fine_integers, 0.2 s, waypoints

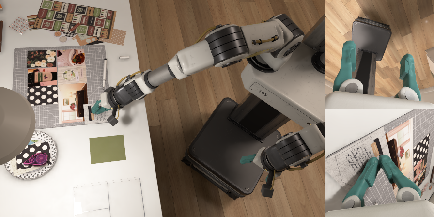R 502 -538 26, 47 -48 -75, 53 -53 67, 0. L 403 -14 177, 0 0 -100, 0 -100 0, 72. Camera 795 -218 963, -43 -14 -89, -57 80 15
50227,-53759,2617,22586,9299,3508,0,40278,-1427,17660,-31398,-9,34,7200

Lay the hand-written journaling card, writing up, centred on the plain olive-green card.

50182,-53794,1841,22581,9290,3512,0,40253,-1432,17662,-31407,-9,17,7200
